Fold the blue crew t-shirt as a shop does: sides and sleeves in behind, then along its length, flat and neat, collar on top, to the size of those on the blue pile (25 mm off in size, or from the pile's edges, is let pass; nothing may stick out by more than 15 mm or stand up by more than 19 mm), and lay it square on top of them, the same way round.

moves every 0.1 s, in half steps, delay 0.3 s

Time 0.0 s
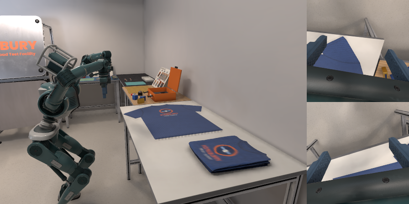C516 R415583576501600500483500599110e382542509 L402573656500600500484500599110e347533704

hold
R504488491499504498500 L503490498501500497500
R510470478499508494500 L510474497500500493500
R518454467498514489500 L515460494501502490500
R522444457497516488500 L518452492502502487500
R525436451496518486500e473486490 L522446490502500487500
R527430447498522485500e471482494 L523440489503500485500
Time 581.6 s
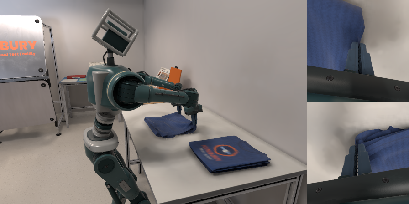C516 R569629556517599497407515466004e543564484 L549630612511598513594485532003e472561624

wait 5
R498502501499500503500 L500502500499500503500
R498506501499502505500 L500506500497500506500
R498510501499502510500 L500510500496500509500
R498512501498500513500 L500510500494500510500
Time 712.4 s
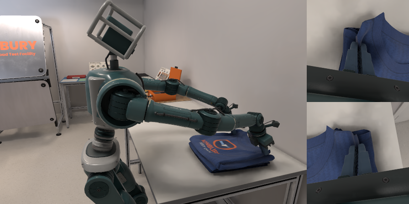C516 R635628460545588516528504404004e547567414 L618628515547588510526497403004e525560535

R502502499514496504500 L500504500486504496500
hold
hold
hold
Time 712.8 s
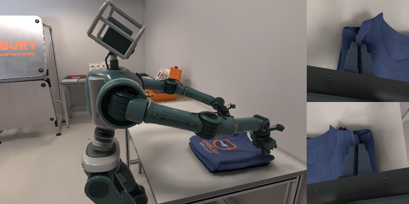C516 R635629460541586530531518407004e546569411 L618628515551586498523484404004e523561543

hold
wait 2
R500500500500500500525 L500500500500500500526
hold
hold
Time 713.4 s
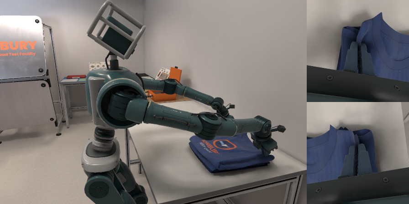C516 R635629460540586532531520407004e546570411 L618629515551586496522482404004e523561544

L501500502
hold
hold
hold
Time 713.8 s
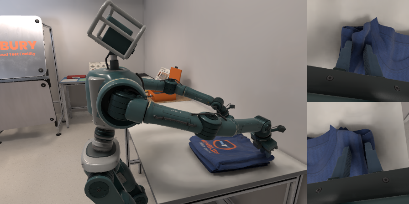C516 R635629460540586532531520407029e546570411 L618629515551586496522482404028e523561544

hold
R501498497 L499498503
hold
R501494497 L498496504
R500492496 L498494504
R497490495 L496488505
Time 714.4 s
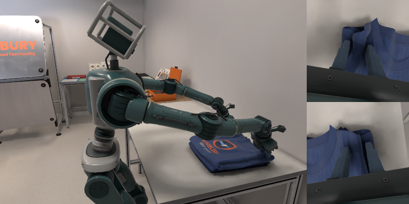C516 R636628460540586532531520407029e546570411 L618628515551586496522482404030e523561545

R494486494 L492484502
R493480492 L489480502
R492474491 L488476503e498472517
R490472490 L488472503e498470517
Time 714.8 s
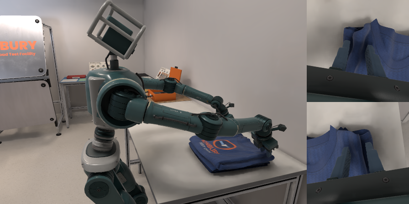C516 R635627459540586532531520407029e546569409 L617626516551586496522482404030e523560546

R490470490 L487470501e494480522
R491476492 L488478500e494486517
L496488500
hold
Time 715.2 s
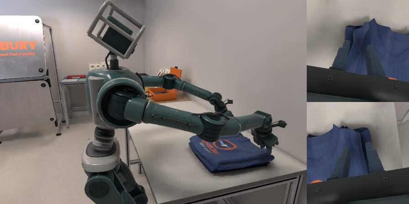C516 R633621457540586532531520407029e546567403 L615621517551586496522482404030e522555550

hold
hold
hold
R500504504488502500509 L502504496510498506508
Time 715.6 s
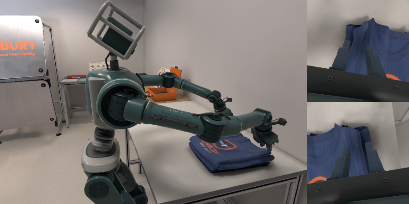C516 R632619456540586532531520407029e546566399 L614619517551586496522482404030e521553553

R502510508478504499500 L504508495520494511500
R505510509475506496500 L506508494523494512500
R504510507476506498500 L507508496525494511500
R502510508478506499500 L504508495522494510500
R503510505481504499500 L504508495517496509500
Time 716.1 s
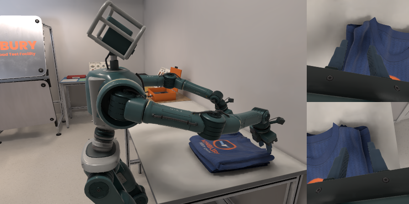C516 R633620457541588525530513405038e547565403 L614620516548588503524490404038e523553547

R505510504486502499500 L505510497513496506500
R504510502490502499500 L503510498507498505500
R503512501496502500500 L503512501
R503514501 L503510501501500502500
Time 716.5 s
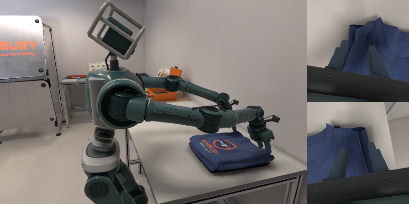C516 R633622458543590508526497403038e547564412 L615622515540590519528507404038e526555533

R504514502499500503500 L503512501
R504512502 L504512500
R504512502 L504512502
R503512501 L503512501
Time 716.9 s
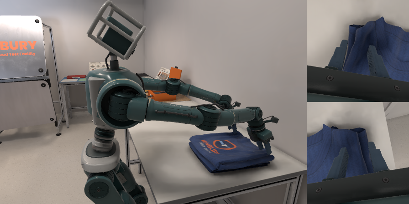C516 R634624459543590504525493403038e547564417 L616624515537590522529511405038e526558527

R503512501 L503514501499500503500
R504514502 L503514501
R504514502 L503512501500500500500e491522449
R503512501 L501512502e488522440
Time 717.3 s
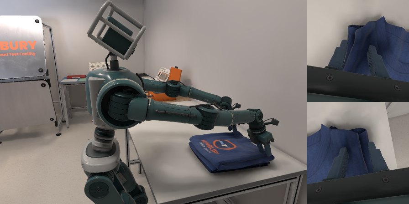C516 R635627459542591504525492403038e546566422 L617627515537590522529512405038e526562521

R502508499 L497512502e491516457
R502504499498500501500
hold
R500502500
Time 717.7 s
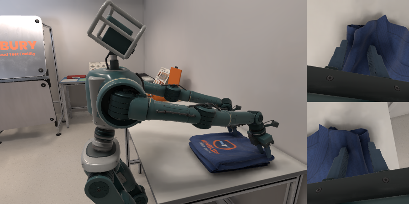C516 R635630459542591504525493403038e545566426 L617630516536591521529511405038e524565512

hold
hold
R498502501500500500497 L504500500501500497497e507494535
R499502503502500499500 L503500498e512484565
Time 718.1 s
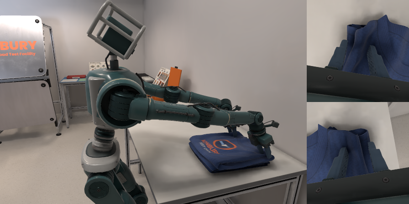C516 R636630459541591503525492403038e545566428 L617630516536591522529511405038e524566510

R499502503501500497497 L502500499500500496497e511484558
R499502503 L501504497500500496500
R501502502499500498497 L502500496500500496497
R499502503501500497500 L501502497498502497500
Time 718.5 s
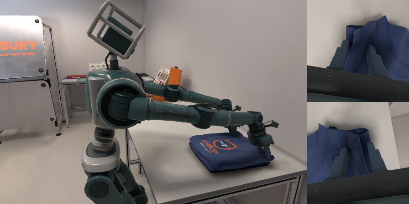C516 R635630460542591504525493403035e545566427 L618630515538590522529512405035e525565517

R499500503501500497497 L501502497498502497497
hold
R499502503500500500497 L501500497501500497497
R499502503 L502500496500500496500
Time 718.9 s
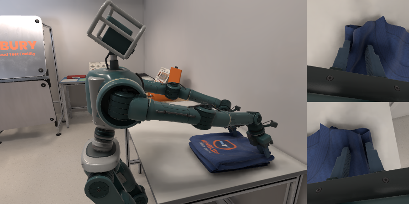C516 R635630460543590504525492403029e546567424 L618630515540589522529510405030e525563523

R499502503501500497497 L502500496498500497497
R499502503
R499502503502500499497 L501502497499502498497
L501502497
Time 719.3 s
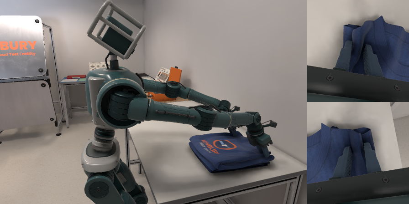C516 R635630461544590504525492403024e546567424 L618630514543588521529509405023e526562525

R499502503500500500497 L502500499499500498497
L501500495498500497500
R499500503502500499497 L502502496498500497497
R500500504 L502502496
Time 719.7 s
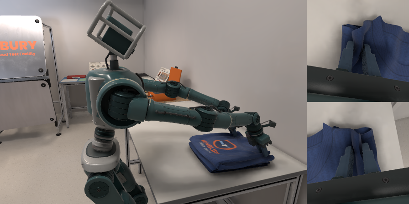C516 R635630461545589505525493403018e546567422 L618630514544587520528508404018e526562527

R499502503502498499497 L500502496497502499497
L500500496
R499502503503500501497 L502500499497500499497
L502502496
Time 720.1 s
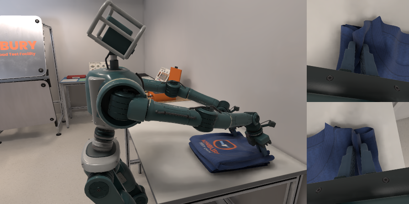C516 R635630462546589506525494403012e546567421 L618630513546587519529506404012e526562527

R499502503503500501500 L501502497
hold
R499502503 L502500499499500498500
L502500499499500498507
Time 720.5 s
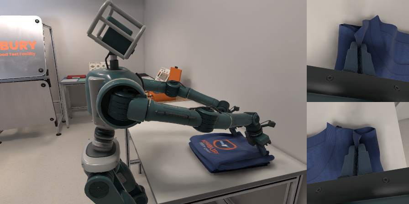C516 R635630463546589507525495403005e546567421 L618630512546587518528504404005e526561528

hold
L500500500500500500507
L500502500
hold
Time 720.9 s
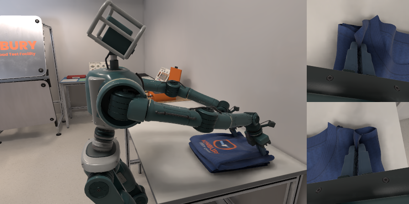C516 R634630463546589508525496403005e546568420 L619630512547587517528504404005e526561528

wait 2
R500500500 L500500500500502500490
hold
R500500500 L500498500
R500498500
R500496500503500501500 L500498500497500499500
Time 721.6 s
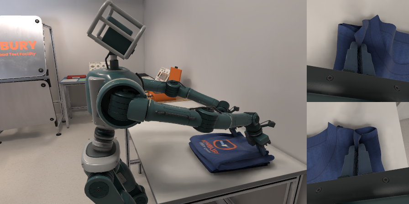C516 R634630463546589508525496403005e546568420 L618630512547587517527504404004e526561529

R500496500504500500500 L500498500495500499500
R502496499509500499500 L501496502494500497500
R502496499513498499500 L499496503490500494500
R501494497515498498500 L500494504487500494500
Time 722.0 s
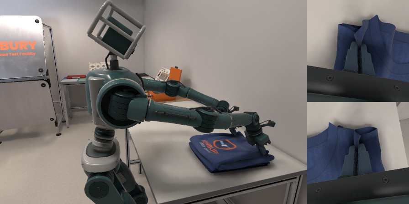C516 R634630463545589509525497403005e546567420 L618630512547587516527503404004e526561530

R499494498516500500500 L500494504484500493500
R499496498518500499500 L499496503484500493500
R501498497516500500500 L499498503486502492500
R502498499516500500500 L499500503487502494500
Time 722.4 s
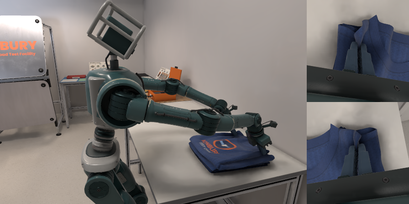C516 R635629463546587517526505404005e546568414 L618629512551586510527495404004e525559536

R502498499516500500500 L499500503485500495500
R499500498514500501500 L499500503485500495500
R501500497514500501500 L498500504485500495500
R502498499517500502500 L498502504485500495500
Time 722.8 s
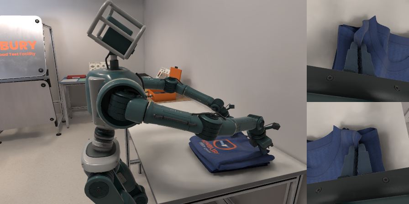C516 R635628463546584527526517405005e546570408 L618628513555583501526484405004e524559543

R502498496517500502500 L500502504484500493500
R501500495517500502500 L499500503484500493500
R501500497517502502500 L498500504484500493500
R501500497518502503500 L499500505483498494500
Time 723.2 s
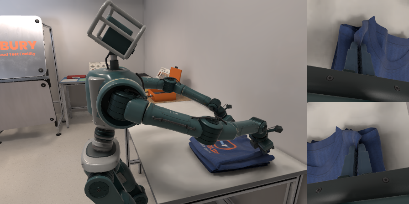C516 R635628462545581537526528408005e545572405 L618628514559581492525472407004e522560549

R501500497518500503500 L499500505484498496500
R502498496518500503500 L497500506484500496500
R502500496518502503500 L499502505483500494500
R501500495518502503500 L500502507480500493500
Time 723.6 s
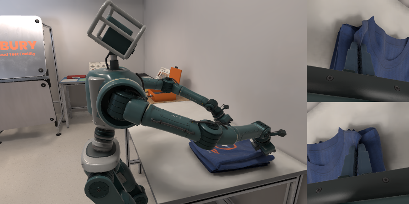C516 R635628461544576548524542412005e544575402 L618628515563575482524459412004e519562556

R502498496516500504500 L499500505483500494500
R501500497511500503500 L498500504489500497500
hold
hold
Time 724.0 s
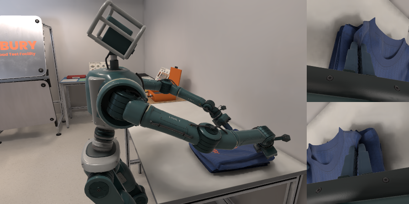C516 R635628460542570558522554419005e543577401 L617628516566570472522446419004e516566560

hold
hold
hold
hold
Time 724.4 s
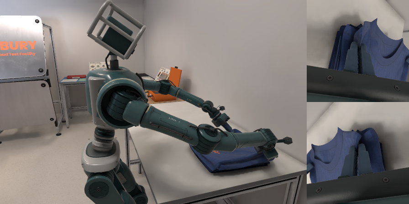C516 R635628460542568560522557421005e543578401 L617628516567568470522444420004e515566561

hold
R501498497 L500498500
hold
R501496497 L498496501
R501496497
L498498501
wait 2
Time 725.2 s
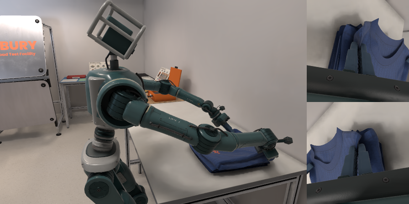C516 R635627460542568560522557421005e543578401 L617627516567568470522444420004e515566561

hold
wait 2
R499500498500500500514 L499500503500500500514
R500500496 L499500505
R500502493 L499500505
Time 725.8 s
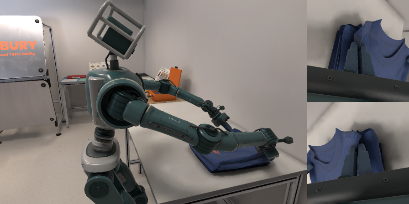C516 R635627460542568560522557421005e543578401 L617627516567568470522444420004e515565561

R501502495 L498502504
R500500493 L497502506
R500498493 L495500507
R502498492 L495498507
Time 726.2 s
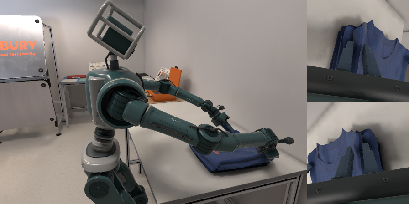C516 R636627458542568560522557421019e543578400 L616627517567568470522444420018e515565562

R501496490 L495496507
R501492490 L496492509
R500490488 L496488509
R498486489 L493486508
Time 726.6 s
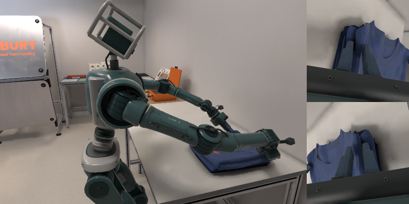C516 R636627457542568560522557421019e542578400 L616627519567568470522444420018e514565563

R497484488501502497500 L492484509
R496482486 L490482510
R496480486 L491480512
R498476485 L491476512
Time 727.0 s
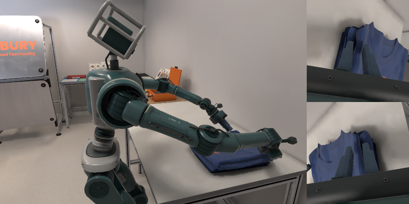C516 R636624455542568560522557421019e542577397 L614624521567568470522444420018e513564566

R498476485 L493476511
R498486489 L494486506
R499496498
hold
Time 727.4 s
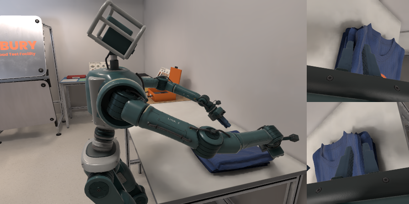C516 R635619451543567560522557421019e541575391 L612619524567568470522444420018e510560571

hold
R492482498496500500540 L494480497504500502540e501476502
R483462498491498501540 L485462495509500504540
R479452496488498500540 L483450494511500503540
R477456497488498500540 L483456494512500505540
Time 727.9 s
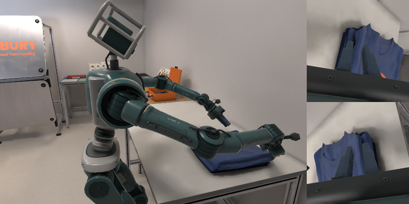C516 R635618451543567560522557421019e541575390 L612618524567568470522444420018e510560571

R479454500489498502540 L484452493512500505540
R479452500489498502540 L483450491512500505540
R478448499491498501540 L483450491510502506540
R478450499490496499540 L483450491509502504540
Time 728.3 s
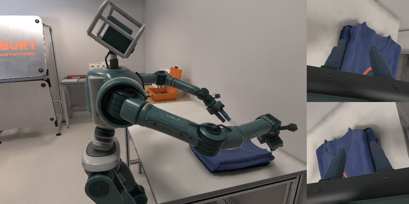C516 R630608450543572554523550416055e541568383 L608608522564573476523452416055e509550573

R479448500488496500532 L482448489511500503533
R479446503488498500500 L482446489512500505500e499458494
R478446501490500499500 L482446489510500506500e499458491
R477448500490498499500 L484444488509500504500e498460492
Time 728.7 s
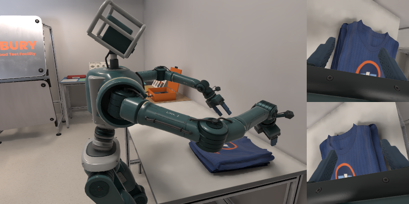C516 R626599450542576550524544413087e541563380 L605598521562576481524458412086e509545573

R478444501490498499500 L483442487509502504500
R477442504492498498500 L482442485509502504500
R478442506492498498500 L484442484511500503500
R477442504489500497500 L484440484511500503500
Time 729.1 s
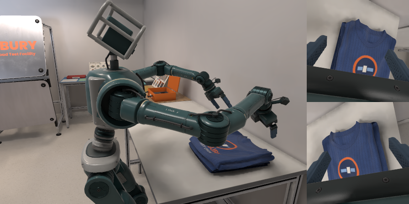C516 R622587450542579544526536410110e541557379 L601587519560579487525466409110e509536571

R477440504489500497500 L483440482510500506500
R476438507490498499500 L484438481509500504500
R477438509490498499500 L484436481509500504500
R475438508489500497500 L484436481509502504500
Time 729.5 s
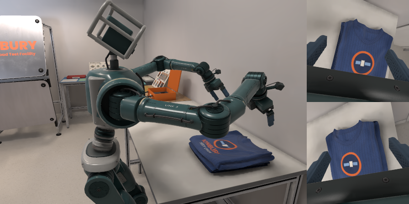C516 R616572451544581538527528408110e541549378 L596572515558582494525475406110e509526567

R475436508489500497500 L483436480509502504500
R476434507489498497500e498452513 L484434477509500504500
R477432509490498499500e498452517 L484432477509500504500e497458463
R475432508490500499500 L484432477511500503500
